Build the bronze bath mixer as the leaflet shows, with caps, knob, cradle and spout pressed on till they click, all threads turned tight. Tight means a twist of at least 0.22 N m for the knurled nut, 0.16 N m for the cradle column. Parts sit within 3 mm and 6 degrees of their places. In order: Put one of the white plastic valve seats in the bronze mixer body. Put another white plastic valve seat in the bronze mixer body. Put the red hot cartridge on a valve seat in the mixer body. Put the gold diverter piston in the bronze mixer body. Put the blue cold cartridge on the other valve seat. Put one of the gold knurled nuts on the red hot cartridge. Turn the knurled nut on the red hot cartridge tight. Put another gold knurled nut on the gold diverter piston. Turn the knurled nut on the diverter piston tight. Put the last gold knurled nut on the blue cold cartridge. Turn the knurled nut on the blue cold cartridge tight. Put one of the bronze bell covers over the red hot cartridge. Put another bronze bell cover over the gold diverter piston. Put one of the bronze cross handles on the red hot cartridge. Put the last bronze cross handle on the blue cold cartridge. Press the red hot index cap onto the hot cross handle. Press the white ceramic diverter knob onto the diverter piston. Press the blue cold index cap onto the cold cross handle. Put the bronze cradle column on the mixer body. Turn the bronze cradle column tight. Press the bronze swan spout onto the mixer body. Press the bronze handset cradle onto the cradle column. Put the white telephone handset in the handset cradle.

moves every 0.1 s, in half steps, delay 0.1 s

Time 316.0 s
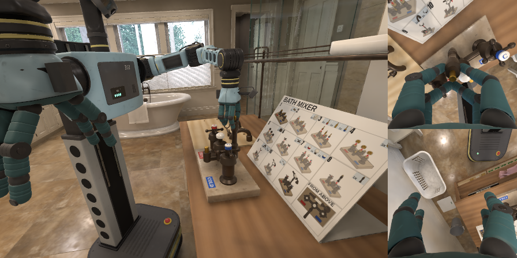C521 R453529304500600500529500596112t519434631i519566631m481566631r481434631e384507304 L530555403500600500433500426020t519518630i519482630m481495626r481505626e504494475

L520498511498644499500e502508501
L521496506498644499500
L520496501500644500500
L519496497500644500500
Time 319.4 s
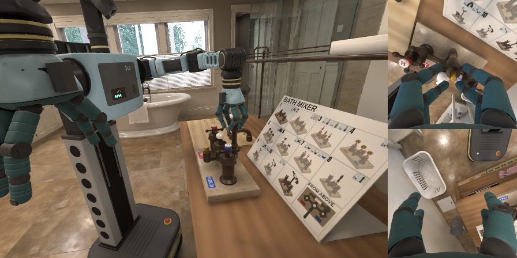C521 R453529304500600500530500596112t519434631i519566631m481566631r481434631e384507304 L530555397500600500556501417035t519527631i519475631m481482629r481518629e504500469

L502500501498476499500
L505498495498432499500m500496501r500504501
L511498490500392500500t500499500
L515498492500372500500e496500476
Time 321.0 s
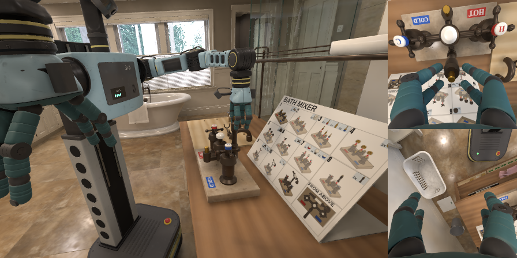C521 R453529304500600500530500596112t519434631i519566631m481566631r481434631e384507304 L539556401500600500480500598033t519525631i519475631m481475631r481525631e504498469

L488498522500364500500e504494522
L484498521500364500500e503488521
L486498515500390500500
L489500510500432500500
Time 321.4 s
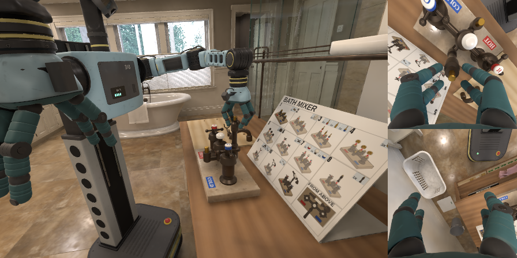C521 R453529304500600500529500596112t519434631i519566631m481566631r481434631e384507304 L536555404500600500417500555033t519525631i519475631m481475631r481525631e504496473

Lt500488500i500511500m500511500r500489500
hold
Lt500489500i500512500m500511500r500489500
Lt500495497i500509496m500507497r500493497
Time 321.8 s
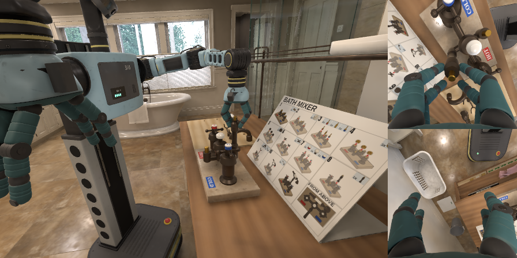C521 R453529304500600500530500596112t519434631i519566631m481566631r481434631e384507304 L536555404500600500410500545022t519518632i519479632m481485631r481515631e504496474

Lt500486492i500524488m500518490r500482490
L499500502t500477486i500537477m500528481r500472481
L502498499498526499500t500476487m500526483r500474483
L507496496498572499500t500474487i500538478m500522486r500478486
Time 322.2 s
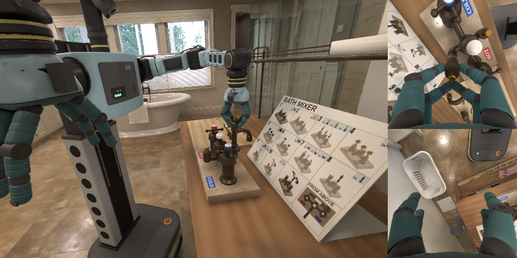C521 R453529304500600500530500596112t519434631i519566631m481566631r481434631e384507304 L536556404500600500412500547020t519518630i519481630m481495625r481505625e504496474

L511496490498614499500t500474488e499508479
L510496484500638500500e495504472
L507496481500644500500
L501496480500646500500
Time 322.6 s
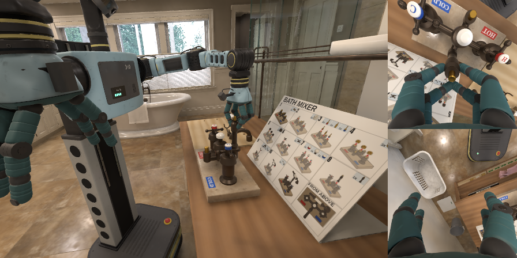C521 R453529304500600500529500596112t519434631i519566631m481566631r481434631e384507304 L539556401500600500466500594020t519517630i519481631m481495626r481505626e504497470

L497496481500646500500
L491496481500646500500e495506474
L486496482500646500500e494500478
L481496485500646500500
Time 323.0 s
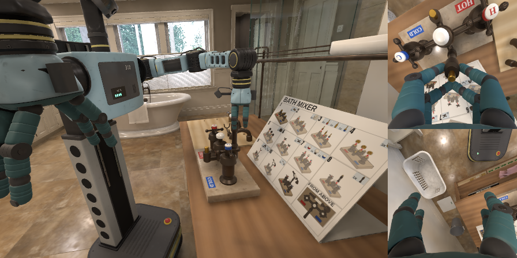C521 R453529304500600500530500596112t519434631i519566631m481566631r481434631e384507304 L538556397500600500550500586020t519517630i519481631m481495626r481505626e503499466

L478496488500646500500
L475496493500646500500
L473498499500646500500e502504501
L474496503500646500500e500496506
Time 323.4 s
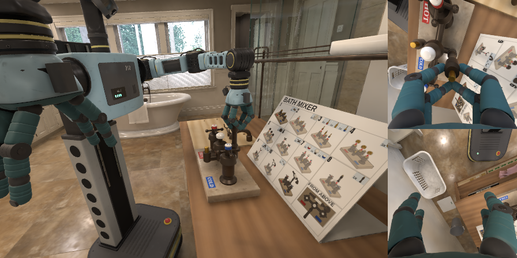C521 R453529304500600500530500596112t519434631i519566631m481566631r481434631e384507304 L535556395500600500599500517020t519517630i519481631m481495626r481505626e503500465

L478496506500620500500
L485496508500574500500
hold
hold
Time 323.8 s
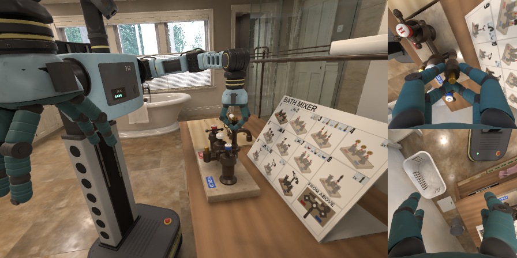C521 R453528304500600500529500596112t519434631i519566631m481566631r481434631e384507304 L533556396500600500594500465019t520517630i519482631m481495626r481505626e503499467

hold
hold
L492498500500518500500
L489498501500534500500
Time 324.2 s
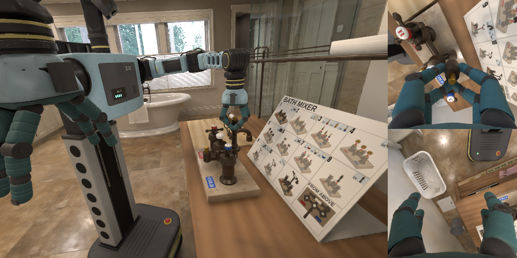C521 R453529304500600500529500596112t519434631i519566631m481566631r481434631e384507304 L533556396500600500593500462019t520517630i519482631m481495626r481505626e503500467

L489498501500532500500
hold
hold
hold
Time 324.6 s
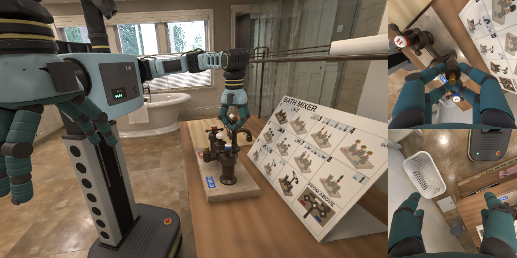C521 R453529304500600500530500596112t519434631i519566631m481566631r481434631e384507304 L532556396500600500587500450019t520517630i519482630m481495626r481505626e503500468

L494496498500502500500t499481492i501529485m500517490r500483490
Lt499493498i500511496m500506497r500494497
Lt500501500i500499500m500499500r500501500
Lt500503500i500497500m500497500r500503500
Lt500505500i500495500m500495500r500505500
Lt499507500i500492500m500487503r500513503
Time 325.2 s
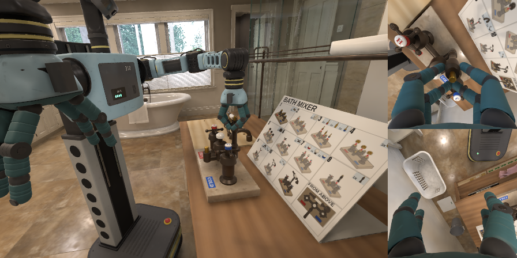C521 R453529304500600500530500596112t519434631i519566631m481566631r481434631e384507304 L532556396500600500586500449026t521521631i519479631m481492626r481508626e503500467

Lt498508500i500494500m500485504r500515504
Lt498503500i500497500m500486504r500514504
L499500504
Lm500495501r500505501
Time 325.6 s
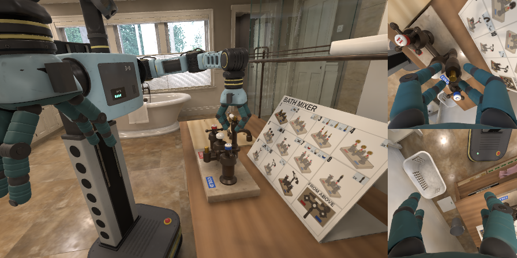C521 R453529304500600500530500596112t519434631i519566631m481566631r481434631e384507304 L532556396500600500586500449037t519527631i519474631m481477630r481523630e503500467

L498498501m500497501r500503501
L498484501
L499466504
L499444504
L500434506r500501500
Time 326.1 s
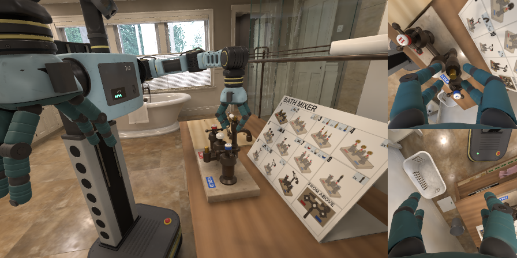C521 R453529304500600500530500596112t519434631i519566631m481566631r481434631e384507304 L532552396500600500586500449036t518526631i519474631m481475631r481525631e503498467

L510444523500498500500
L521466547500490500500
L536494576500468500500e509490558
L543516594499444498500i500501500m500501500r500498500
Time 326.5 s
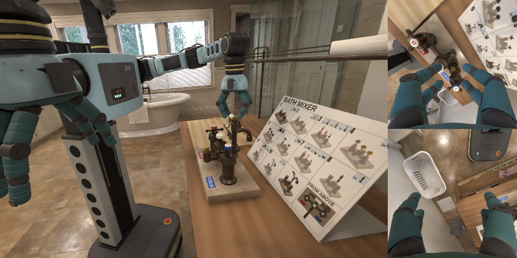C521 R453529304500600500530500596112t519434631i519566631m481566631r481434631e384507304 L534544400500600500588500452036t518526631i519474631m481474631r481526631e504495472

L544530599499426498500m500499500r500499500
L539538593499418498500m500499500
L534540584501414498500m500499500
L527542578501412498500i500501500m500502500r500499500
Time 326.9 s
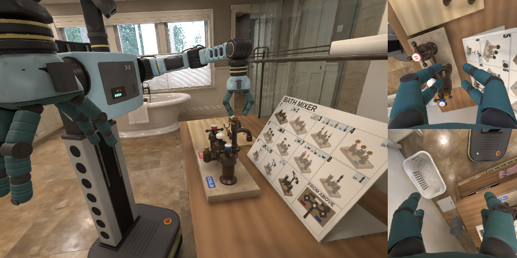C521 R453529304500600500529500596112t519434631i519566631m481566631r481434631e384507304 L542549416501600499600498493035t518526631i519474631m481474631r481525631e505497486

L522546572499412498500t500499500m500501500r500501500
L519548569497414497500r500501500e497516549
L517550567497414497500e493512548
L517552567496412499500i500501500m500502500r500498500
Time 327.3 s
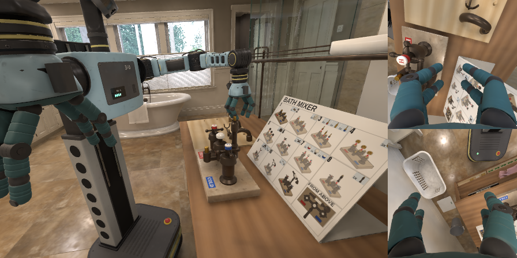C521 R453529304500600500530500596112t519434631i519566631m481566631r481434631e384506304 L546557428503600499589497545034t518525631i519475631m481475631r481526631e504500496

L521552568496412499500i500500501m500499500r500499500
L527550569496412499500i500500501m500499500
L532552573496414499500i500499500m500499500
L537552578497414497500
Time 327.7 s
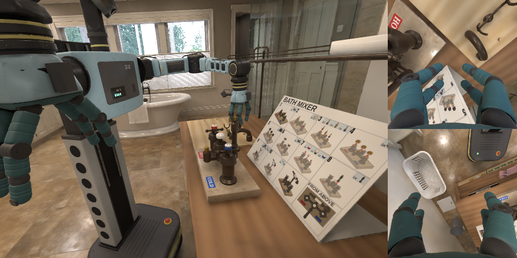C521 R453529304500600500530500596112t519434631i519566631m481566631r481434631e384506304 L550566440504600499555498584034t518525631i519475632m481475631r481525631e503504503

L542558582497422497500
L546560583497432497500e492520521
L542554569497454497500
L528540549
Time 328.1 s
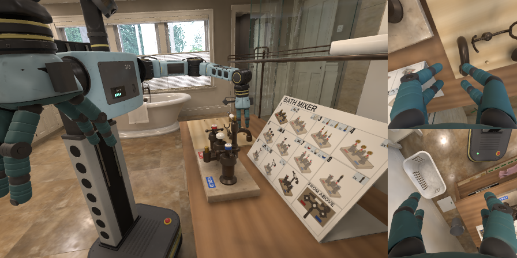C521 R453529304500600500530500596112t519434631i519566631m481566631r481434631e384506304 L558576454505600499512500599034t518525631i519475631m481475631r481525631e501508507

L516522527
hold
L499500504500500500500
hold
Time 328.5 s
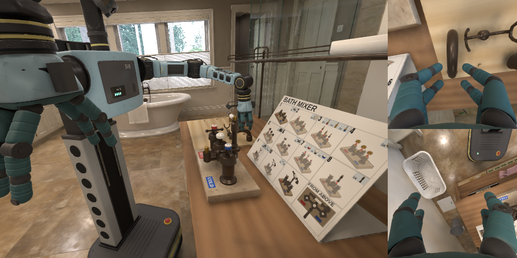C521 R453529304500600500530500596112t519434631i519566631m481566631r481434631e384506304 L561581458506600499506501600034t518525631i519474631m481475631r481525631e501509508

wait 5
L500500500
hold
L498500499
L498498499
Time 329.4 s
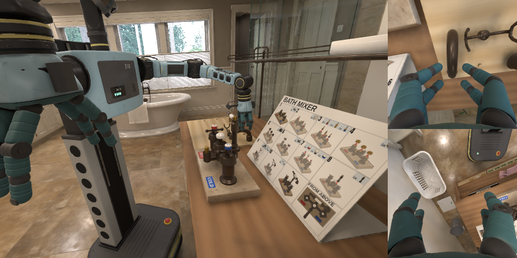C521 R453529304500600500530500596112t519434631i519566631m481566631r481434631e384506304 L561581458506600499506501600034t518525631i519474631m481475631r481525631e501509508

hold
hold
L498508501501500498500
L498518501501500496500
L498532501502500494500
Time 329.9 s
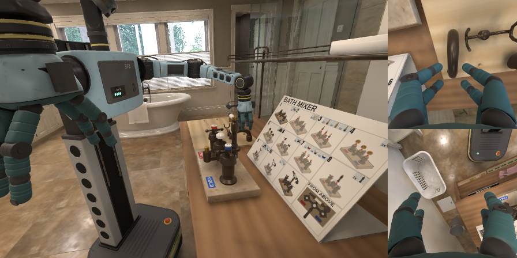C521 R453529304500600500530500596112t519434631i519566631m481566631r481434631e384506304 L561581458506600499506500600034t518525631i519474631m481475631r481525631e501509508

L498538501
L498538501
L498530501
L499518502501502498500
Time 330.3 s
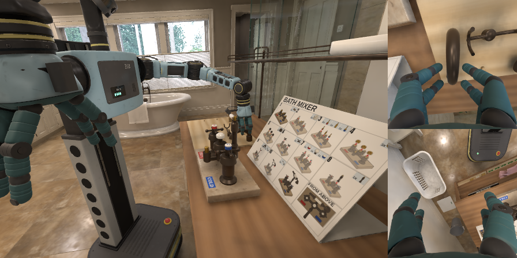C521 R453529304500600500530500596112t519434631i519566631m481566631r481434631e384506304 L561588458509600500506500600034t518525631i519474631m481475631r481525631e501512507

hold
hold
Lt500496500i500505500m500505500r500495500
hold
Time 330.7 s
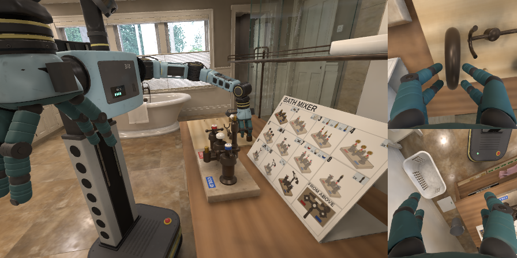C521 R453529304500600500530500596112t519434631i519566631m481566631r481434631e384506304 L561589458509600500507499600033t518525631i519475631m481475631r481524631e501512507

Lt500496500i500505500m500505500
Lt500496500i500505500m500505500r500495500
Lt500496500i500505500m500505500r500495500
Lt500496500i500505500m500505500r500495500
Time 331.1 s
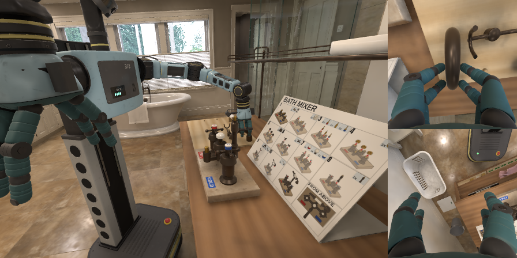C521 R453529304500600500530500596112t519434631i519566631m481566631r481434631e384506304 L561589458509600500507499600022t518519631i519481631m481481631r481518631e501512507

Lt500496500i500505500m500505500r500495500
Lt500496500i500505500m500501500r500501500
L498500501t500496500i500505500m500499500r500501500
Lt500496500i500505500
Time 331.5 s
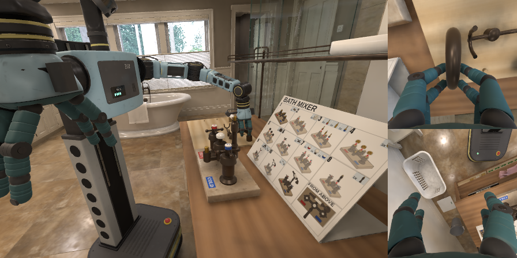C521 R453529304500600500530500596112t519434631i519566631m481566631r481434631e384506304 L561589458509600500507499600012t518515631i519487631m481483632r481518632e501512507

Lt500496500
Lt500498499i500504498m500507498r500493498
Lt500489495i500518491m500522491r500478491
Lt500480489i500531480m500536480r500464480
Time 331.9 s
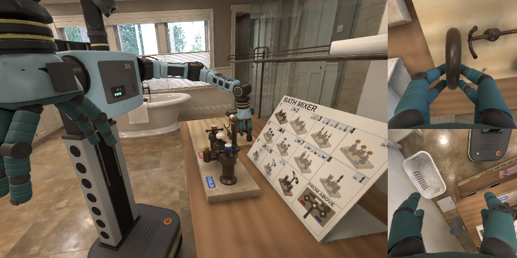C521 R453529304500600500530500596112t519434631i519566631m481566631r481434631e384506304 L561589458509600500507499600001t518510630i519493629m481484631r481517631e501512507

Lt500475484i500537471m500543469r500457469
Li500533473r500457468
Li500532474m500542469
Lt500479487i500532473r500457469
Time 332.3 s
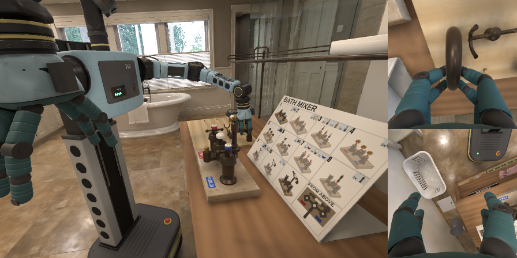C521 R453529304500600500530500596112t519434631i519566631m481566631r481434631e384506304 L561590458510600500507499600000t518506628i519497628m481485631r481515631e501512507

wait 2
L496480501
L496464501
L490440499
L480428497
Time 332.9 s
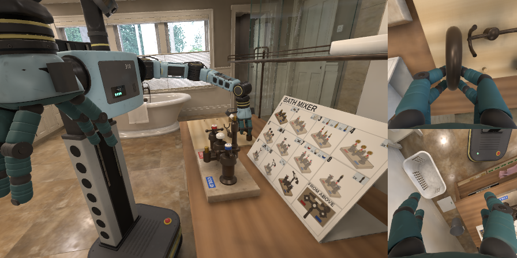C521 R453529304500600500530500596112t519434631i519566631m481566631r481434631e384506304 L561586458510600500507499600000t518506628i519497628m481485631r481515631e500511508

L458416487500498500500e494462523
L437412473499496502500e491460527
L418406459499494502500e490460522
L409400447499494502500e493460512
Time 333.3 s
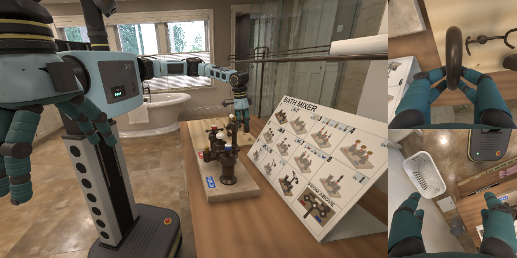C521 R453529304500600500530500596112t519434631i519566631m481566631r481434631e384506304 L553573455510600500505499600000t518506628i519497628m481485631r481515631e499504513

L406398435501492502500e499458498
L405400429501492502500
L405408421501490502500
L405418413501490502500
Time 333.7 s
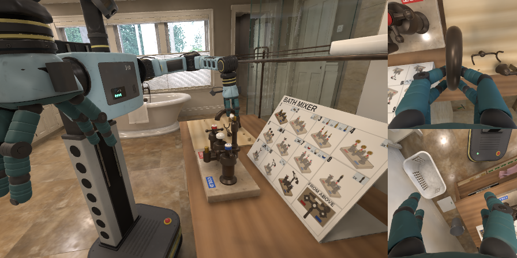C521 R453528304500600500530500596112t519434631i519566631m481566631r481434631e384507304 L538556444510600501501499600000t518506628i519497628m481485631r481515631e499497511

L403434406501488504500
L401448399499488504500e521468423
L402474395499490502500e519474412
L405496392499490502500e518482403
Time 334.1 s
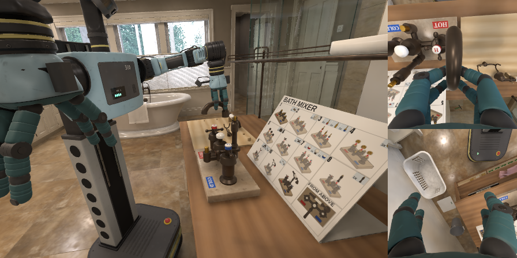C521 R453529304500600500530500596112t519434631i519566631m481566631r481434631e384506304 L521545427509600502494498600000t518506628i519497628m481485631r481515631e502492499

L413524392499492502500e515500396
L421544392499492502500e511510391
L436564398e506524394
L449574405498496501500e500530401
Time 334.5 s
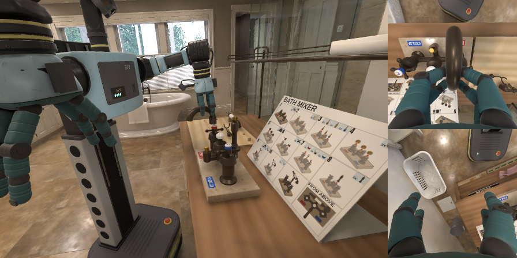C521 R453529304500600500530500596112t519434631i519566631m481566631r481434631e384506304 L507549409508600504489497599000t518506628i519497628m481485631r481515631e504492481

L466566427
L480550451
L492528475
L496512491
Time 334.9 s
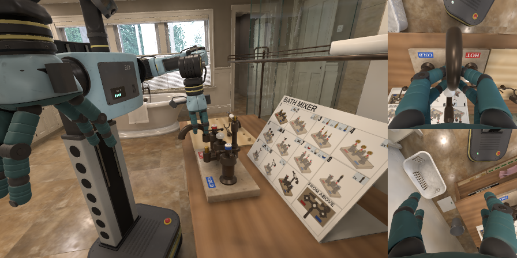C521 R453529304500600500530500596112t519434631i519566631m481566631r481434631e384507304 L502560396508600503488498599000t518506628i519497628m481485631r481515631e504497470

L498502499
hold
hold
hold
hold
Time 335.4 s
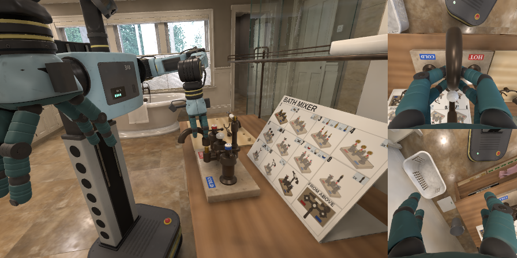C521 R453529304500600500530500596112t519434631i519566631m481566631r481434631e384507304 L502561395508600503488498599000t518506628i519497628m481485631r481515631e504497470

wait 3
L499504502
L501510502
L501516502
L499518502
L497520503
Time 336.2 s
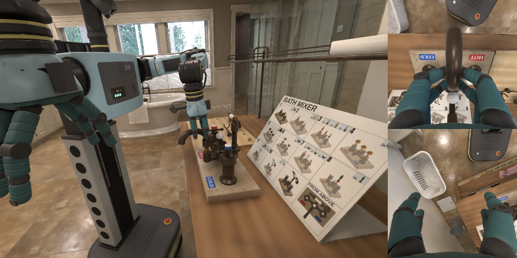C521 R453529304500600500530500596112t519434631i519566631m481566631r481434631e384507304 L502563395508600503488498599000t518506628i519497628m481485631r481515631e504499470

L497520503
L499522504
L499520502
L499514502
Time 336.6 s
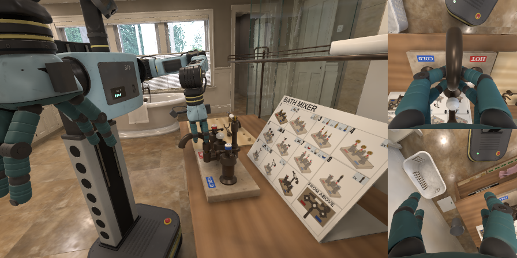C521 R453529304500600500530500596112t519434631i519566631m481566631r481434631e384507304 L502567396508600503488498599000t518506628i519497628m481486631r481515631e504501470

hold
hold
hold
L498502501
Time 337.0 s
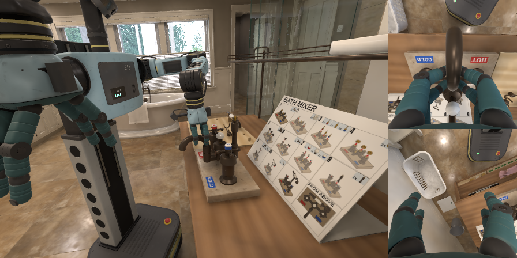C521 R453529304500600500530500596112t519434631i519566631m481566631r481434631e384507304 L502569395508600503488498599000t518506628i519497628m481486631r481516631e504501470

L498508501
L498514501r500458469
L499518502500500500500
L499522502m500541470
L501526502
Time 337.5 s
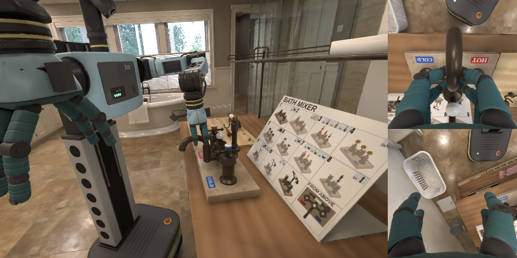C521 R453528304500600500530500596112t519434631i519566631m481566631r481434631e384506304 L502569395509600502488499599000t518506628i519497627m481486630r481516631e504502469

hold
L499524502
hold
Lr500457470
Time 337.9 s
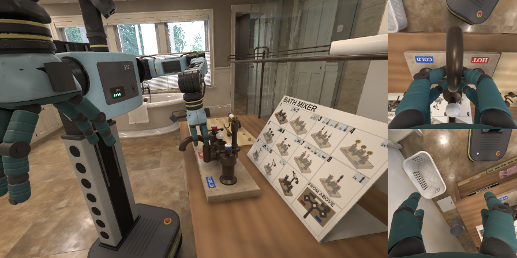C521 R453529304500600500529500596112t519434631i519566631m481566631r481434631e384506304 L502570395510599502488499599000t518506628i519497627m481487630r481516630e504502469

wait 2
L499514504
L499506504
L499498502
L499492502
L499490504m500540471
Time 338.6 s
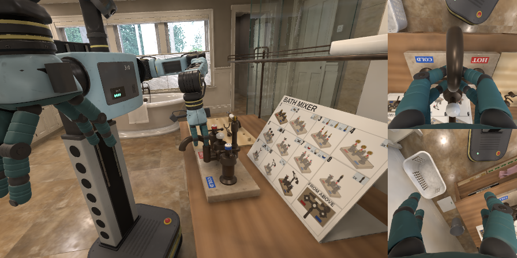C521 R453529304500600500530500596112t519434631i519566631m481566631r481434631e384507304 L502569395509600503488498599000t518506628i519497627m481487630r481517630e504502469

Li500531474
hold
hold
L499494502t500489494i500518489m500523488r500475488
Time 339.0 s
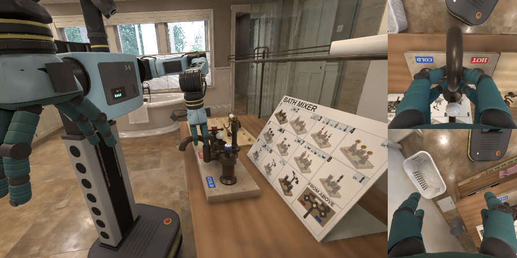C521 R453529304500600500530500596112t519434631i519566631m481566631r481434631e384507304 L502569395508600502488499599000t518507628i519497628m481486630r481516631e504502470

Lt500501500i500501500m500501500r500501500
Lt500502500i500498500m500498500r500502500
Lt500504500i500496500m500496500r500504500
Lt500510501i500485501m500490500r500510500
Lt500514502i500482502m500488500r500511500
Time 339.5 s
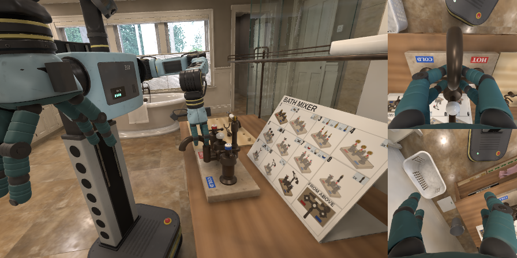C521 R453529304500600500530500596112t519434631i519566631m481566631r481434631e384507304 L502568395508600502488499599004t518512628i519492628m481482631r481521631e504501470

Lt500514502i500483502m500493500r500506500
Lt500508502r500500499
Li500495501r500497500
hold
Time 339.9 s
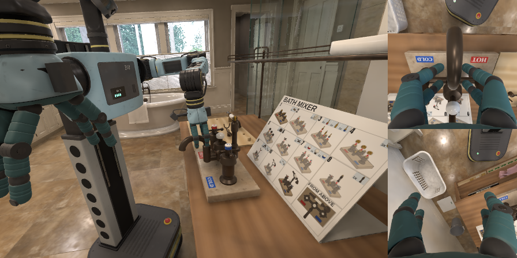C521 R453529304500600500530500596112t519434631i519566631m481566631r481434631e384507304 L502568395508600503488498599032t518525631i519476630m481474631r481526631e504501470

L497490503
L498474501e499484498
L505456505e499474504
L519444513
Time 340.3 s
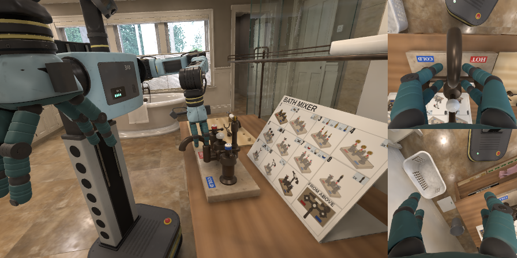C521 R453529304500600500530500596112t519434631i519566631m481566631r481434631e384506304 L502565395508600502488499599033t518525631i519475631m481474631r481525631e504499470

L532444527t500502500i500498500m500499500r500502500
L543450539
L549460548t500505500i500494500m500495500r500506500
L551468555
